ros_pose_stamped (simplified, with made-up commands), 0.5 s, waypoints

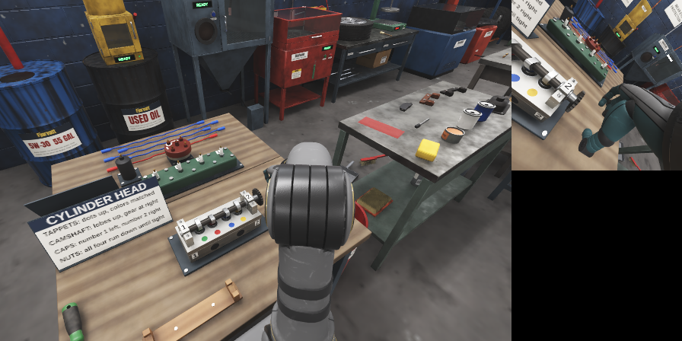R 436 -229 152, 3 0 -100, 100 -7 3, 32, tips 13 8 93, 13 68 92, 5 37 62. Base. Camera 10 112 696, 64 -41 -65, -54 -84 0
pose: {position: {x: 0.4358, y: -0.2293, z: 0.1516}, orientation: {x: 0.730, y: 0.683, z: 0.012, w: 0.011}}
gripper: {position: 0.0317}
thumb: {thumb_x: 0.0130, thumb_y: 0.0082, thumb_z: 0.0932}
index: {index_x: 0.0129, index_y: 0.0684, index_z: 0.0924}
middle: {middle_x: 0.0053, middle_y: 0.0367, middle_z: 0.0623}
base: {forward: 0.0000, left: 0.0000, turn_left: 0.000}

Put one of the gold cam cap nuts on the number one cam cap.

pose: {position: {x: 0.3251, y: -0.3014, z: 0.0532}, orientation: {x: 0.791, y: 0.612, z: 0.001, w: 0.001}}
gripper: {position: 0.0169}
thumb: {thumb_x: 0.0141, thumb_y: 0.0195, thumb_z: 0.0903}
index: {index_x: 0.0138, index_y: 0.0573, index_z: 0.0918}
middle: {middle_x: 0.0054, middle_y: 0.0367, middle_z: 0.0630}
base: {forward: 0.0000, left: -0.0001, turn_left: 0.000}
